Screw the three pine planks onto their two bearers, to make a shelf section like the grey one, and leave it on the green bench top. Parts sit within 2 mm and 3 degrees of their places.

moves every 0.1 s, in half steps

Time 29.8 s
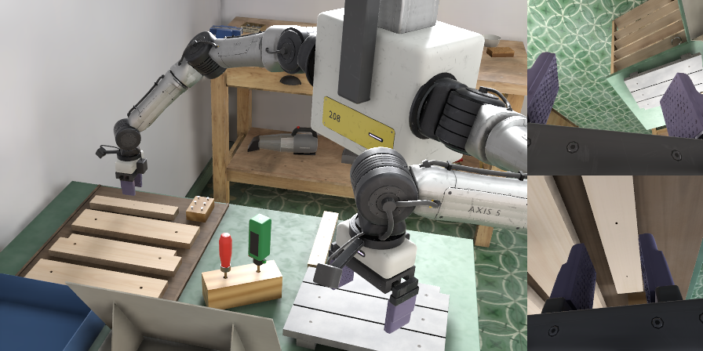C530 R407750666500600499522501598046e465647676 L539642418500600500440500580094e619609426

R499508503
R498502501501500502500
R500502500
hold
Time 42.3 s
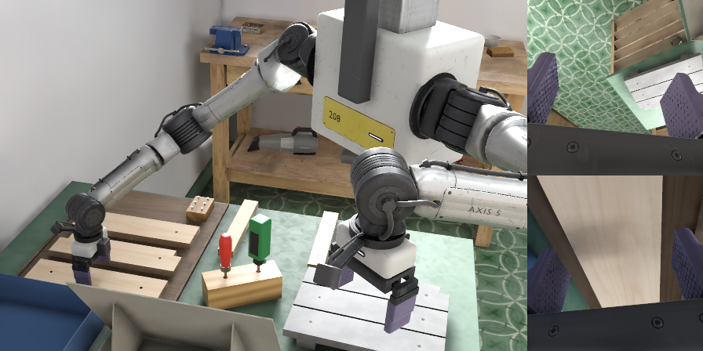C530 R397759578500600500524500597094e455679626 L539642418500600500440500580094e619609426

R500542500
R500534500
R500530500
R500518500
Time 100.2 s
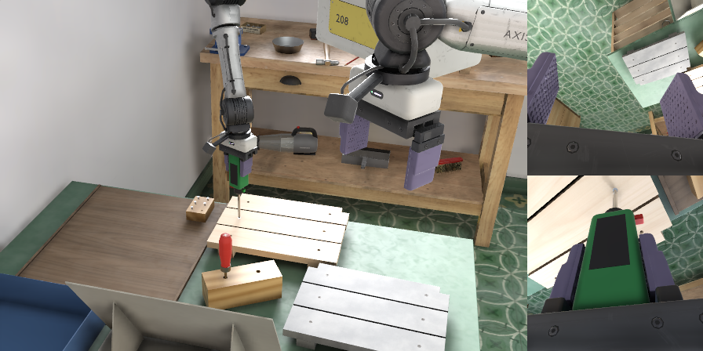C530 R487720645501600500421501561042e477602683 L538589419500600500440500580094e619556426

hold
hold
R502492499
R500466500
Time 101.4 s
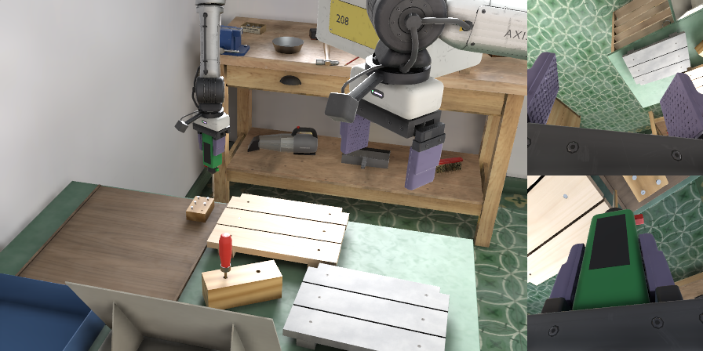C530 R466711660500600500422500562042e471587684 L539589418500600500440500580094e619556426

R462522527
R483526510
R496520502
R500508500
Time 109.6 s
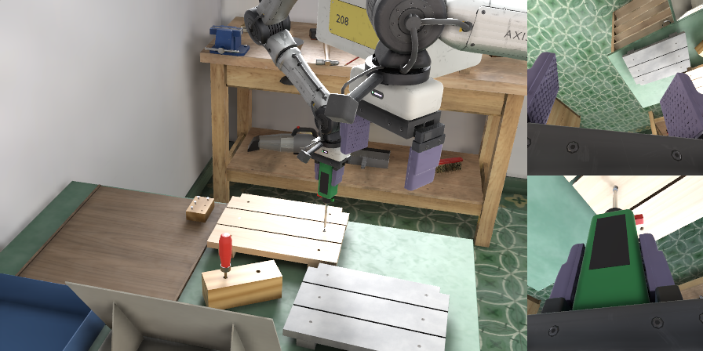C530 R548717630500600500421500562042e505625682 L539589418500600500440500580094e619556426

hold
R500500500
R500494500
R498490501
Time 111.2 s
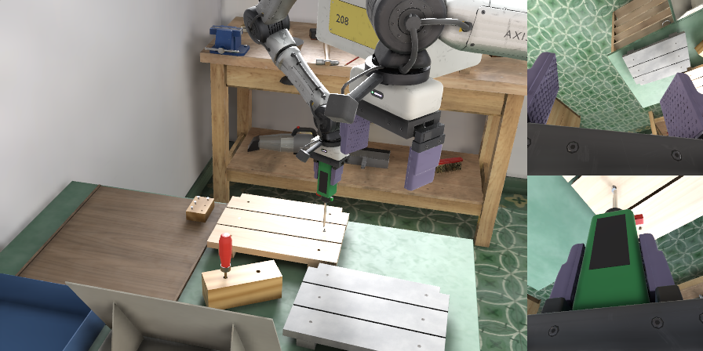C530 R548716630500600500422500562042e505624682 L538589419500600500440500580094e619556426

hold
hold
hold
R499500498
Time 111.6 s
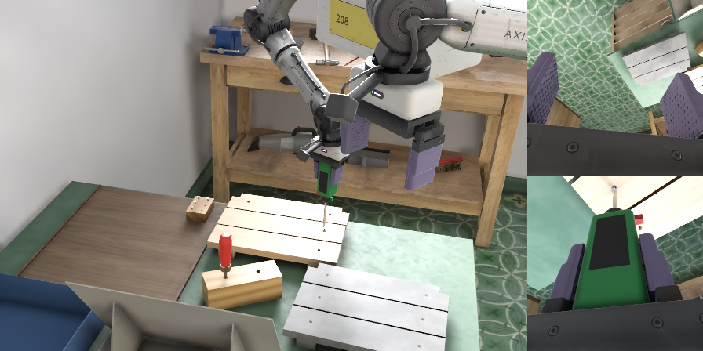C530 R548716630500600500422500562042e505624682 L539589419500600500440500580094e619556426

R499496498
R502496499
hold
R503502501
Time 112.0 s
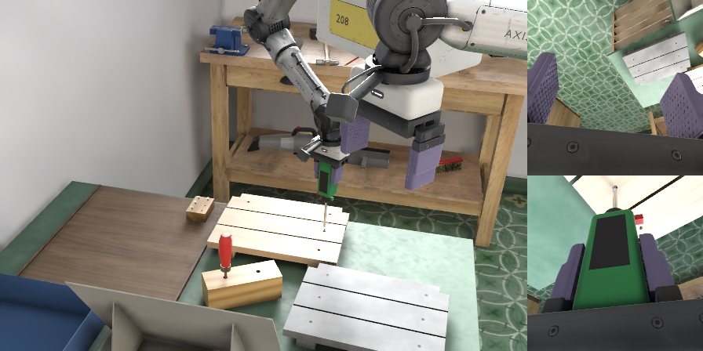C530 R548716630500600500422500562042e505624682 L539589418500600500440500580094e619556426

R501504502
R500504500
R500506500
hold
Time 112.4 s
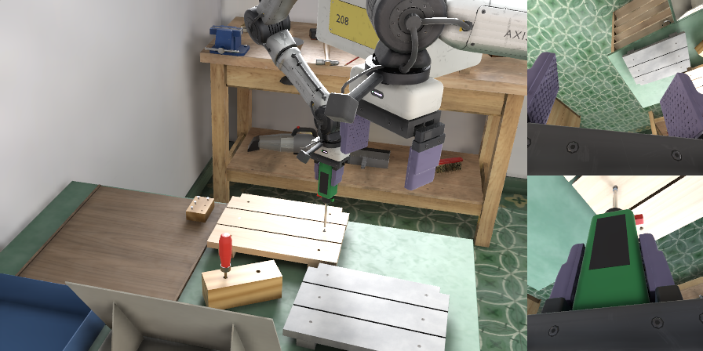C530 R548717630500600500421500562042e505624682 L539589418500600500440500580094e619556426

hold
hold
hold
R500508500
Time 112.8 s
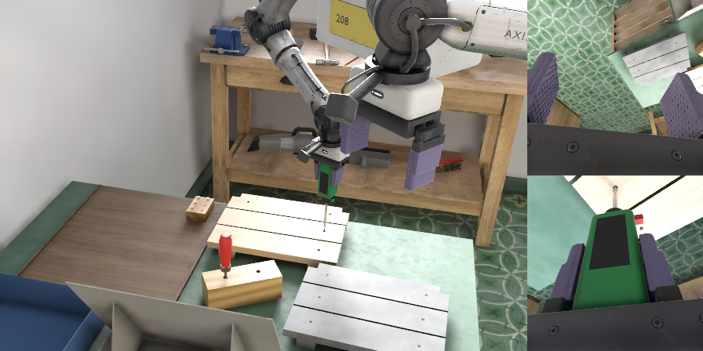C530 R548717630500600500421500562042e505624682 L539589418500600500440500580094e619556426

R502514499
R500516500
R500518500
hold
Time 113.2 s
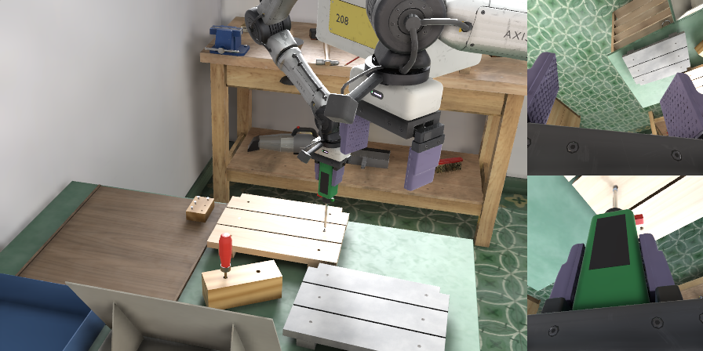C530 R548717630500600500421500562042e505624682 L538589419500600500440500580094e619556426

hold
R499518498
R499520498
hold
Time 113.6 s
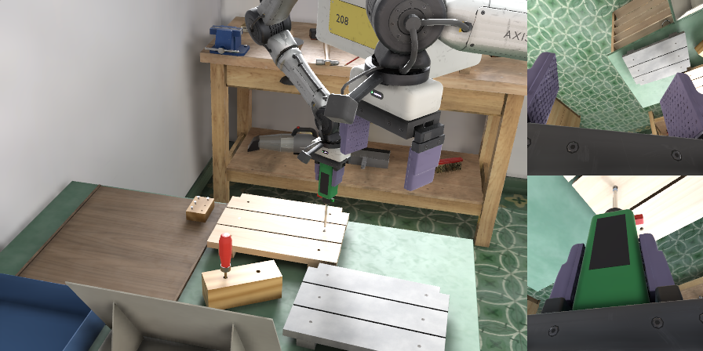C530 R548717630500600500421500562042e506625682 L538589419500600500440500580094e619556426

hold
R500520500
hold
hold
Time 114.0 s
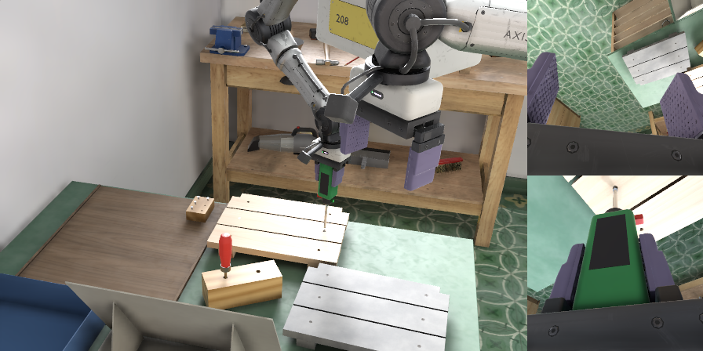C530 R548718630500600500421500562042e506625682 L538589419500600500440500580094e619556426

hold
R499518498
R499518498
R500518500
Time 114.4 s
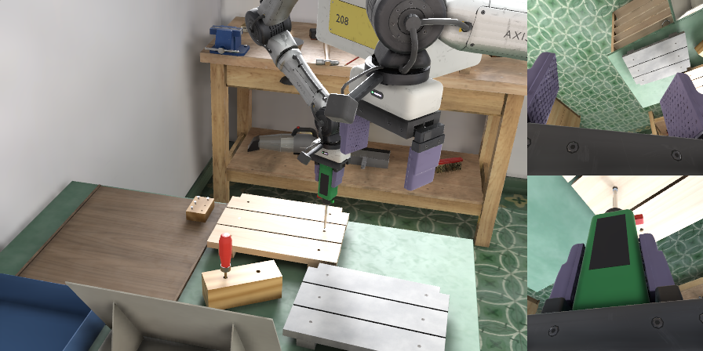C530 R548718630500600500421500561042e506625681 L538589419500600500440500580094e619556426

R500518500
R500518500
R499518498
R499518498
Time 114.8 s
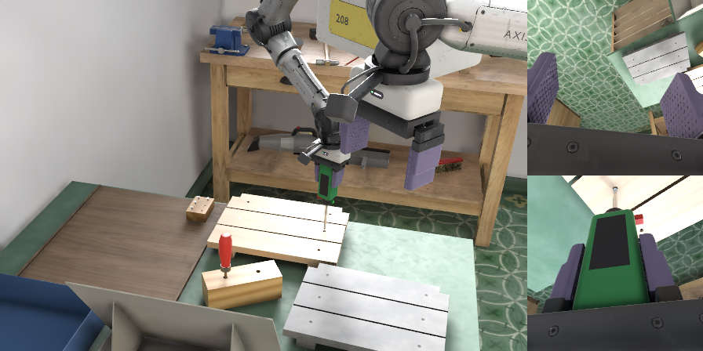C530 R548719630500600500421500561042e506625681 L538589419500600500440500580094e619556426

hold
R500518500
R500518500
R500518500
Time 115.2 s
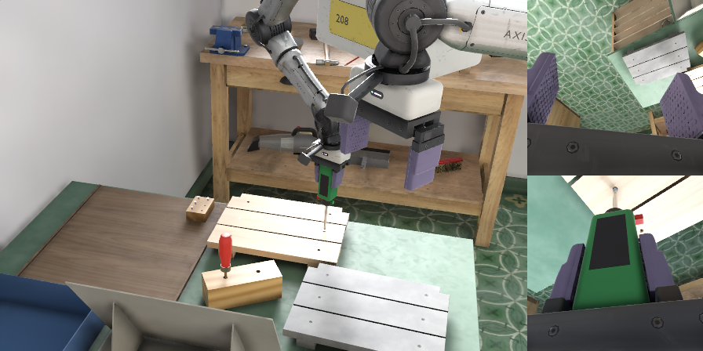C530 R548719630500600500421500561042e506625681 L538589419500600500440500580094e619556426

R499518498
R499518498
hold
R500518500
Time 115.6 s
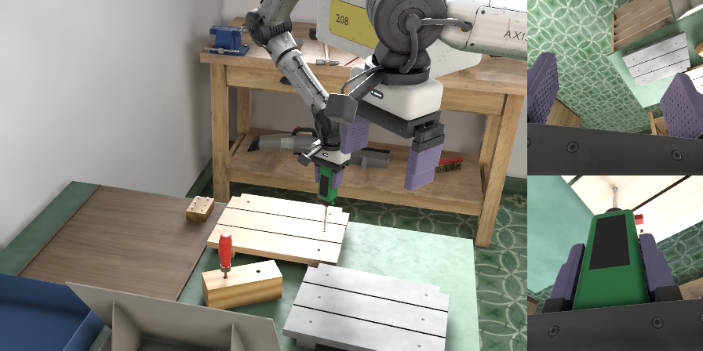C530 R548719630500600500421500561042e506626681 L538589419500600500440500580094e619556426

R500518500
R500518500
hold
R500518500
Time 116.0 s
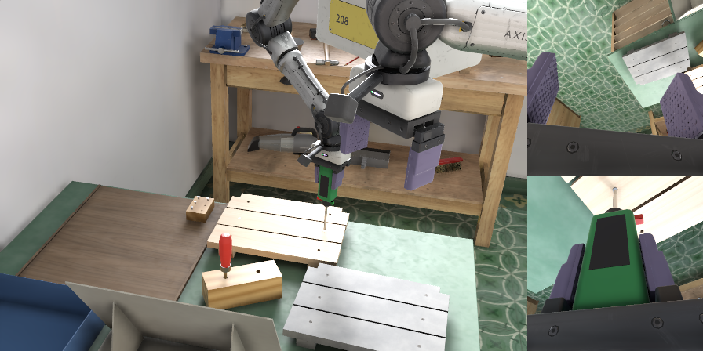C530 R548720630500600500421500561042e506626681 L538589419500600500440500580094e619556426

hold
R499518498
hold
hold
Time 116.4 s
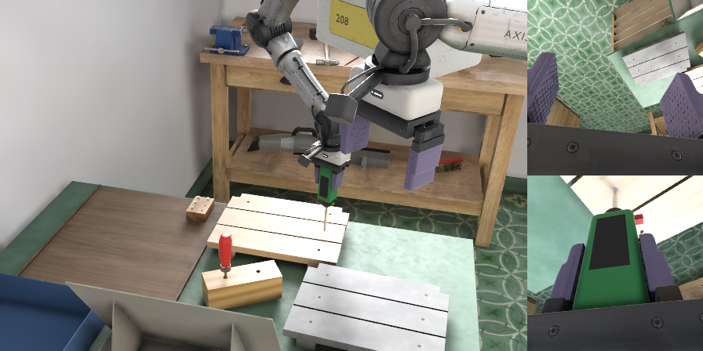C530 R548720630500600500421500561042e506626681 L538589419500600500440500580094e619556426

hold
hold
hold
hold
R500492500
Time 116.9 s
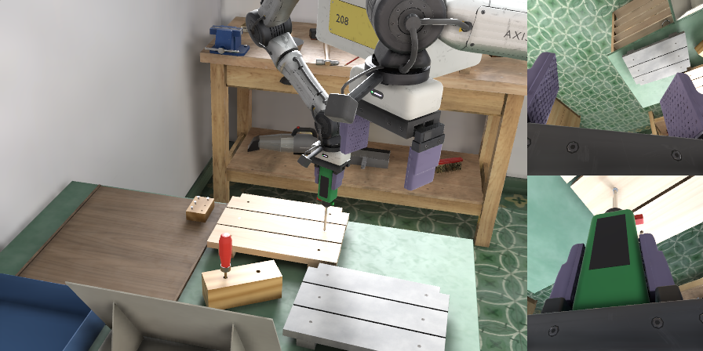C530 R548720630500600500421500561042e506626681 L538589419500600500440500580094e619556426

R496466502
R484448508e472468515
R466446518e456458514
R438468529e446448516
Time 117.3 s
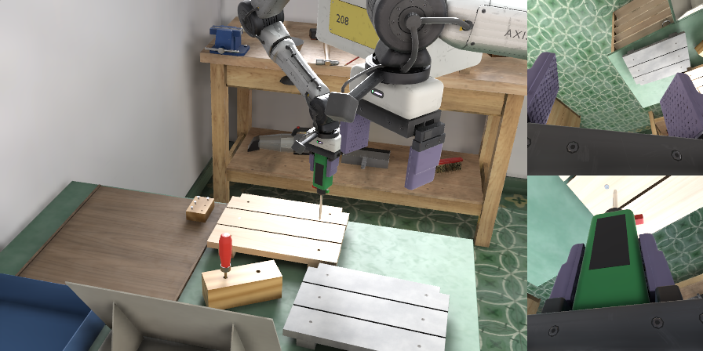C530 R543710632500600500422500562042e501620684 L538589418500600500440500580094e619556426

R417490541e441442514
R407500546
R406500544
R406500544
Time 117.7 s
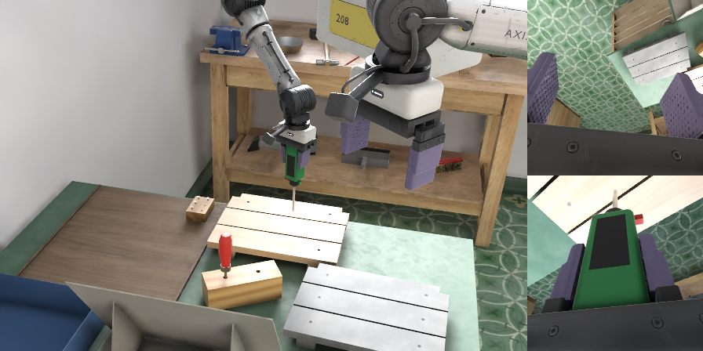C530 R523710642500600500422500562042e488607686 L539589418500600500440500580094e619556426

R405500546
R407500546
R407500546
R406500544
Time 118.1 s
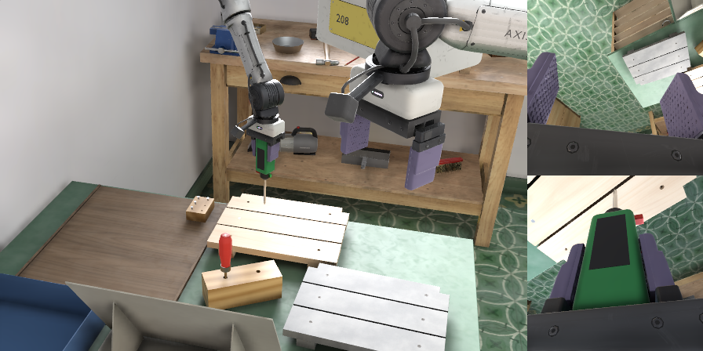C530 R505711650500600500422500562042e479596686 L539589418500600500440500580094e619556426

R407500546
R407500546
R407500546
R404500545
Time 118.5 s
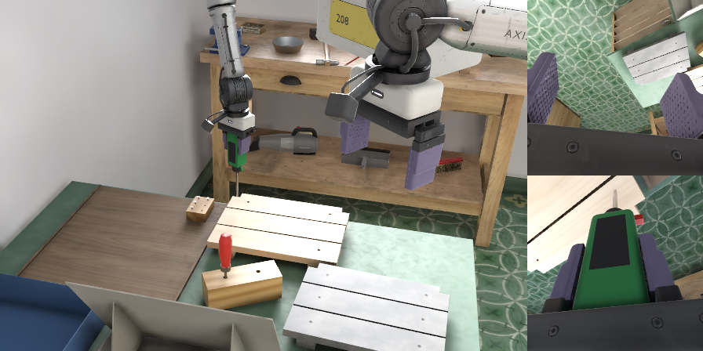C530 R483711661500600500422501562042e474588685 L539589418500600500440500580094e619556426

R406500544
R410502544
R419508540
R446520525
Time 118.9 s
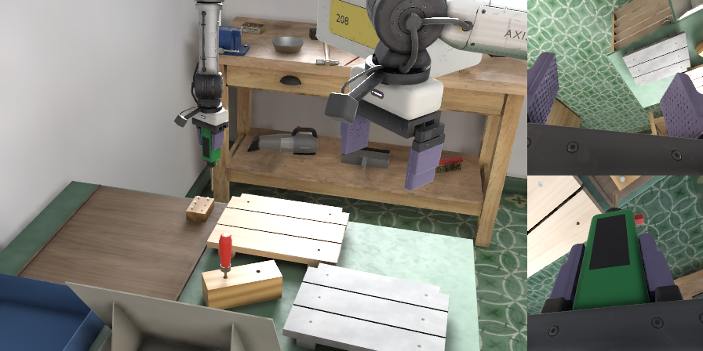C530 R464713670500600500422500562042e471585684 L539589418500600500440500580094e619556426

R474528510
R496524502
R499510503
hold
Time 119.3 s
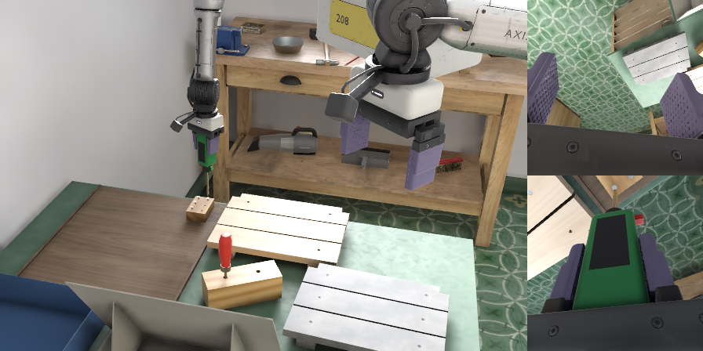C530 R463717671500600500422500562042e470590682 L539589418500600500440500580094e619556426

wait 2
R500498500
hold
R499504498
R499508498
R499510498
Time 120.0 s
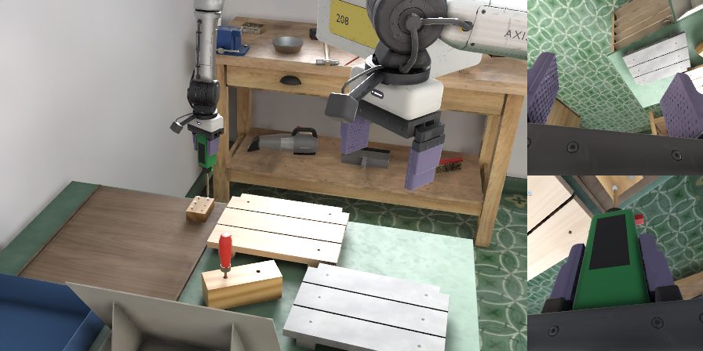C530 R463718671500600500421500562042e471591682 L539589418500600500440500580094e619556426

R497508499
R498506501
R500508500
hold
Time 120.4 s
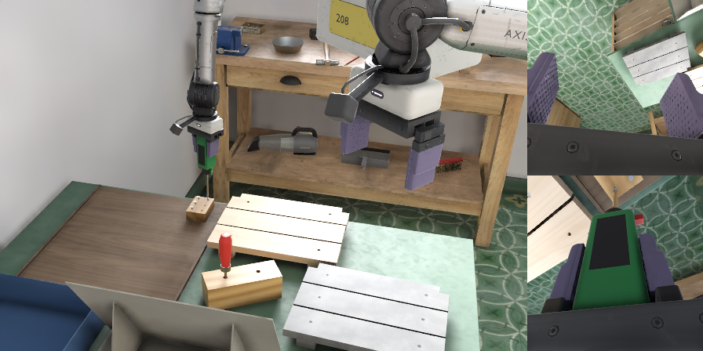C530 R462719671500600500422500562042e471592682 L538589418500600500440500580094e619556426

hold
hold
hold
hold
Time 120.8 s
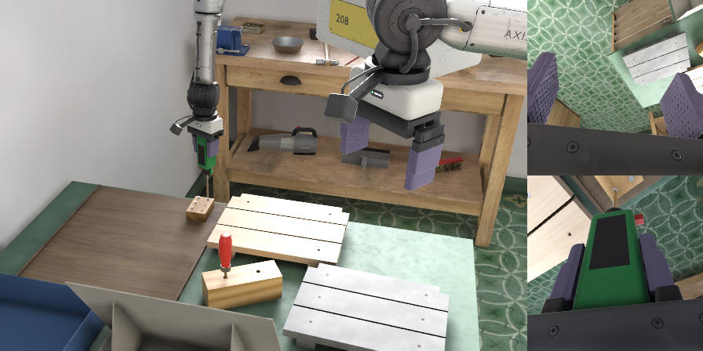C530 R462719671500600500421500562042e471592682 L538589419500600500440500580094e619556426

hold
hold
hold
hold
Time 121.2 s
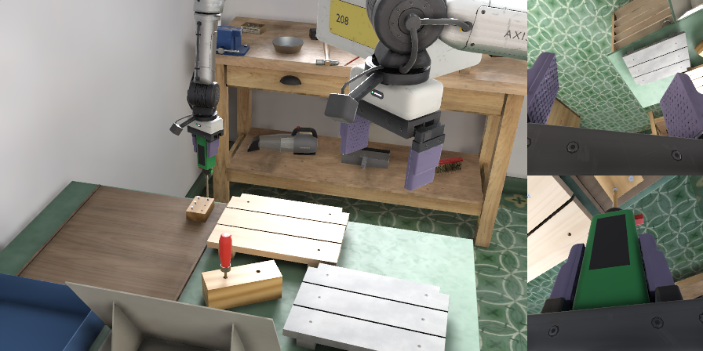C530 R462719671500600500421500562042e471592682 L538589418500600500440500580094e619556426

hold
hold
hold
hold
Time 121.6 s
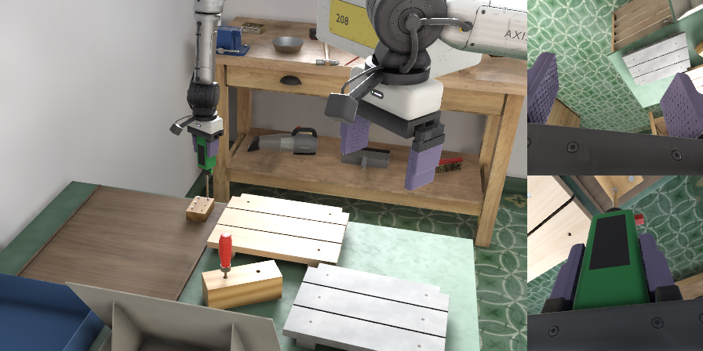C530 R462719671500600500421500562042e471592682 L538589418500600500440500580094e619556426

R500486500
R500466500
R498448501
R501444497
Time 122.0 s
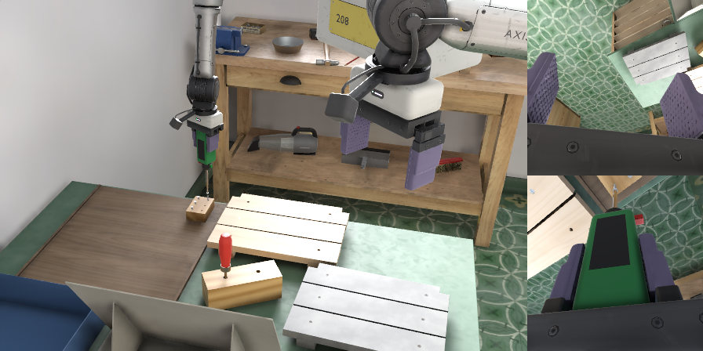C530 R462713671500600500421500562042e470586683 L539589418500600500440500580094e619556426

R510456478
R519470451
R530484427
R537494412
